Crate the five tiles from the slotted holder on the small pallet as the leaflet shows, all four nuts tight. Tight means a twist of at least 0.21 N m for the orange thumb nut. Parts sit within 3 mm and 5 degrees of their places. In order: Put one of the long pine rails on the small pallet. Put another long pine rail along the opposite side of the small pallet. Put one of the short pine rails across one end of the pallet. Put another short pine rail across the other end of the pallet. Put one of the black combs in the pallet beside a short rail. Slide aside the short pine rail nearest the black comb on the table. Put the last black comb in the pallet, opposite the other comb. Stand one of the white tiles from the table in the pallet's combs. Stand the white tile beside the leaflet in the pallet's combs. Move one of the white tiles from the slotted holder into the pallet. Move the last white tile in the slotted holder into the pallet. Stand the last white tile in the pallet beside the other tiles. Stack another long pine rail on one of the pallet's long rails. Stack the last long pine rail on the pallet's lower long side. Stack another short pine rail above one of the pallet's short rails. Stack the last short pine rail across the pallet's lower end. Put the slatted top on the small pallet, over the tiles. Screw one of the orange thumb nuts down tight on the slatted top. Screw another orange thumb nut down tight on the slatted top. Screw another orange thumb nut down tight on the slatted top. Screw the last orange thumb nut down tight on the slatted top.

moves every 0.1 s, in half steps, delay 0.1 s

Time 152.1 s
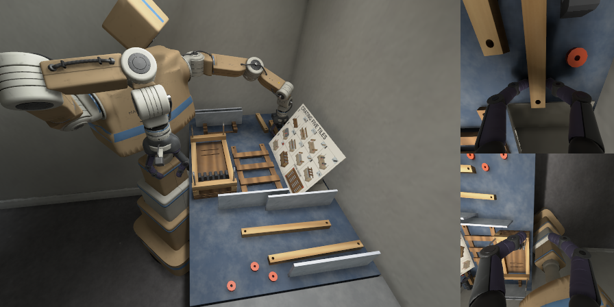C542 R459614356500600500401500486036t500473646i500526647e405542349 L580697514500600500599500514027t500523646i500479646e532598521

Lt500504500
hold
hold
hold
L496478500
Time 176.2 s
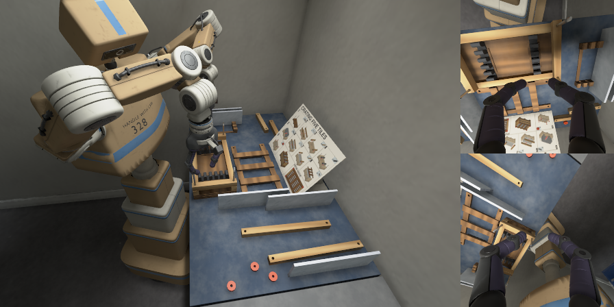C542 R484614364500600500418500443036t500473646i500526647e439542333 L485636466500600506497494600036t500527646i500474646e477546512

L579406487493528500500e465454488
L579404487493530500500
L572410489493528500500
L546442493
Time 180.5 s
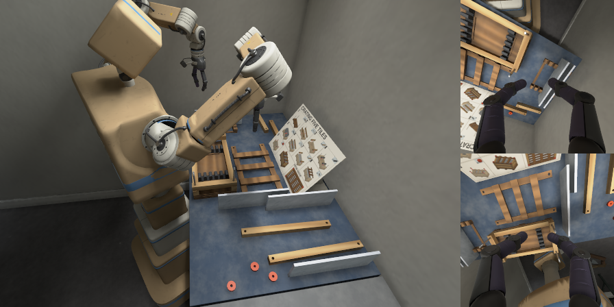C542 R528618421500600500490500400029t500477646i500523647e522542367 L467615505500600500440500580036t500527646i500474646e411537509

R503582437500488500500t500503499i500496499e531528448
R503592431502486500500t500511497i500484495e538542445
R503596429502486500500t500504499i500493498
R501594428500486500500t500509497i500486495
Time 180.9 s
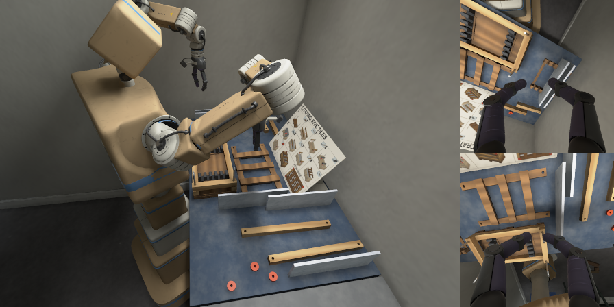C542 R529637408500600500499500400009t500486644i500512644e529550356 L467615504500600500440500580036t500527646i500474646e411537509

R502594426500486500500t500495502i500507503
R502594426500486500500
R501590428500488500500
R501574438500490500500
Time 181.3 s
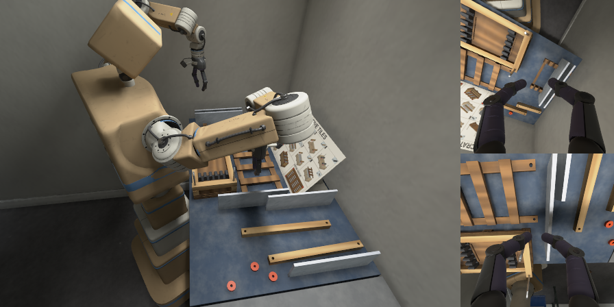C542 R530657393499600500509500400019t500481646i500517646e535562346 L467615504500600500440500580036t500527646i500474646e411537509

R498552456500494498500e512548468
R497524479500496498500e506530483
R498506493
hold
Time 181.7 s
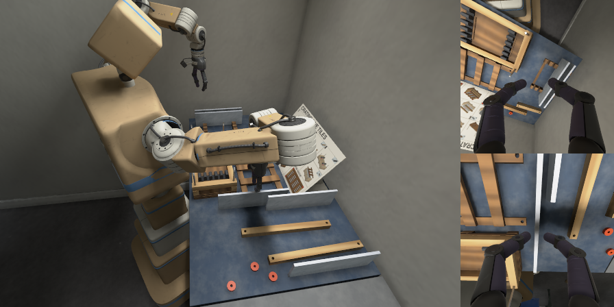C542 R530664387500600500512500401021t500481646i500519647e536569340 L467615504500600500440500580036t500527646i500474646e411537509

hold
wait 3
R498496501
R497496503
hold
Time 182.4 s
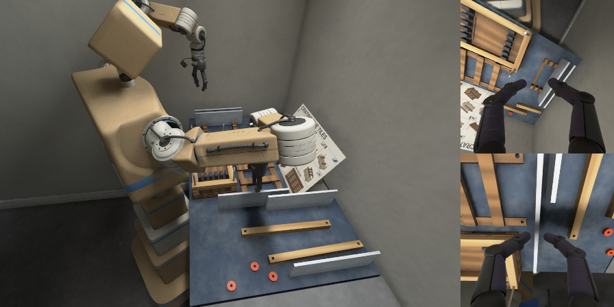C542 R530664388500600500512500401021t500481646i500519647e536569341 L467615504500600500440500580036t500527646i500474646e411537509

hold
hold
R496520501
R496542501
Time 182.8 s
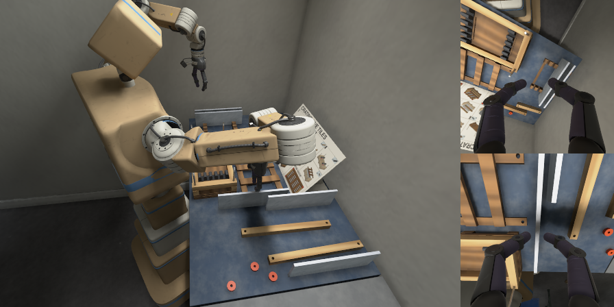C542 R530665388500600500512500401021t500481646i500519647e537569341 L467615504500600500440500580036t500527646i500474646e411537509

R496550501
R496544501e510544511
R496532499
R498522500
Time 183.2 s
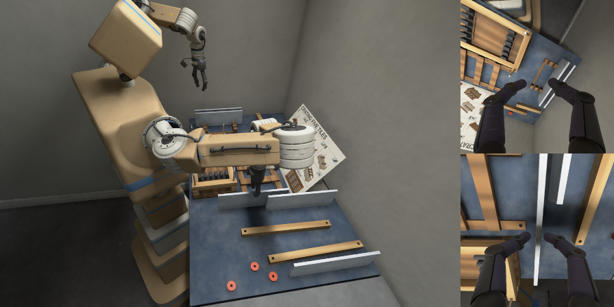C542 R530675388500600500512500401021t500481646i500519647e539577343 L467615504500600500440500580036t500527646i500474646e411537509

R498510500
hold
hold
Rt500505500i500495500
hold
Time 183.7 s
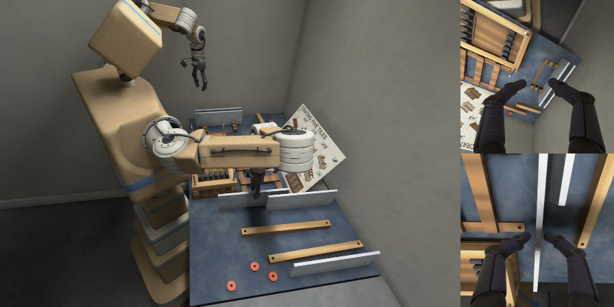C542 R530677388500600500512500401021t500481646i500519647e539578344 L467615504500600500440500580036t500527646i500474646e411537509

Rt500505500i500495500
Rt500505500i500495500
Rt500505500i500495500
Rt500505500i500499500
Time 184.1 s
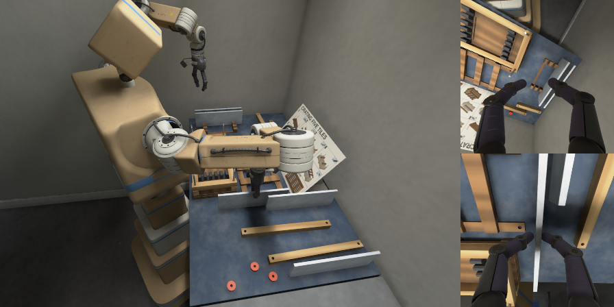C542 R530677388500600500512500401008t500488646i500513647e539578343 L467615504500600500440500580036t500527646i500474646e411537509

Rt500504498i500492497
Rt500514493i500477488
Rt500522487i500464478
Rt500525485i500462475
Rt500525485
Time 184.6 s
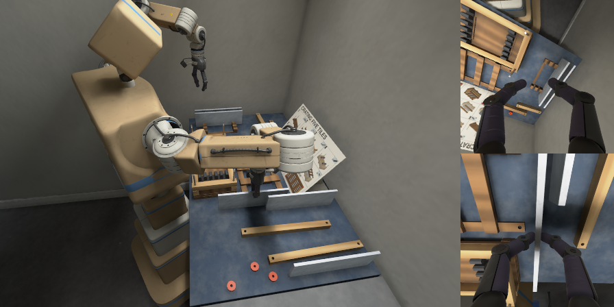C542 R530677388500600500512500401003t500491645i500511646e539578344 L467615504500600500440500580036t500527646i500474646e411537509

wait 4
R496494501
hold
hold
R496486501
R496474501
R498456501
R498442500
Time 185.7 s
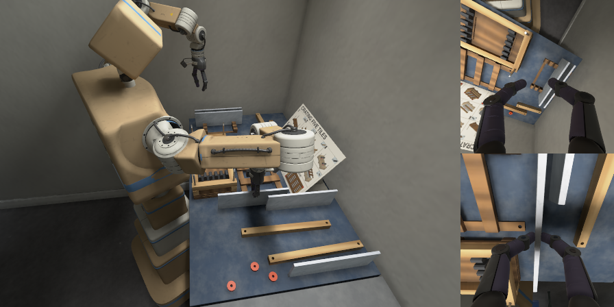C542 R530674388500600500512500401003t500491645i500511646e538576343 L467615504500600500440500580036t500527646i500474646e411537509

R498428500
R496424499
R498422501
R498426501
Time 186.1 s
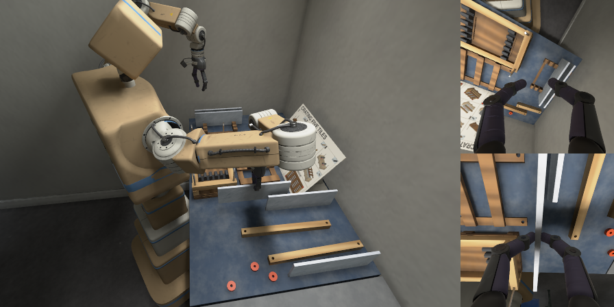C542 R530661388500600501512501401003t500491645i500511646e536569339 L467615504500600500440500580036t500527646i500474646e411537509

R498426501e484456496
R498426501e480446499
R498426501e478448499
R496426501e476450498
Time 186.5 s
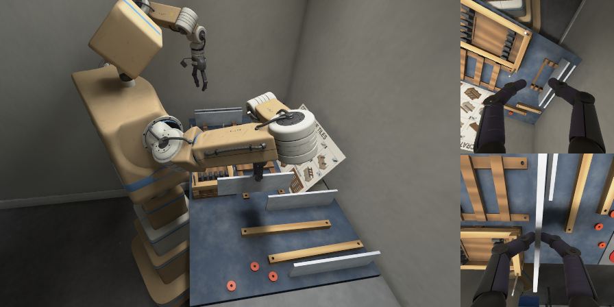C542 R530648388500600501512501401003t500491645i500511646e532560337 L467615504500600500440500580036t500527646i500474646e411537509

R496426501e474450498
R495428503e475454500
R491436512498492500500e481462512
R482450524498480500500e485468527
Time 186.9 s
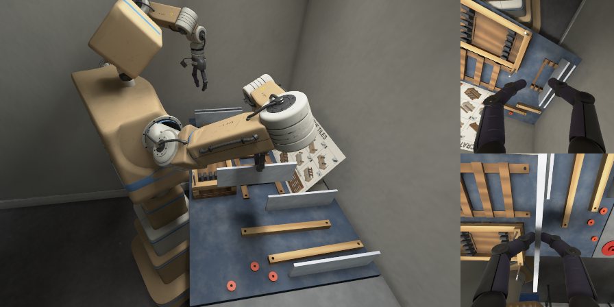C542 R530634389500600501512501401000t500495643i500505644e527550336 L467615504500600500440500580036t500527646i500474646e411537509

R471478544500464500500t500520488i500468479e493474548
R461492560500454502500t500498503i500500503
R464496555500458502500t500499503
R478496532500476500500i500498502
